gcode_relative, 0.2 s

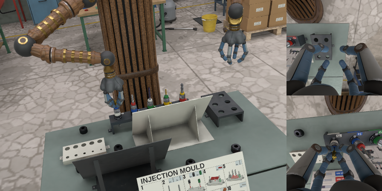R 417 -202 1002, 0 0 -100, 77 64 0, 12, tips 0 -16 178, 16 0 178, 0 16 178, -16 0 178. L 397 520 1128, 1 0 -100, -71 71 0, 58, tips 0 39 179, 39 0 179, 0 -38 179, -39 0 178. Base. Camera 1788 -273 1884, -84 14 -53, 23 97 -10

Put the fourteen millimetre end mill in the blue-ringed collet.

T1 G91 G1 X1.4 Y-2.9 Z23.9 A0.0 B0.0 C0.0 S20.8
T1 M100 (thumb) 0.0 -5.1 0.7
T1 M100 (index) 5.2 0.0 0.8
T1 M100 (middle) 0.0 5.3 0.9
T1 M100 (ring) -5.2 0.0 0.8
T2 G91 G1 X0.0 Y0.0 Z0.0 A0.0 B0.0 C0.0 S57.3
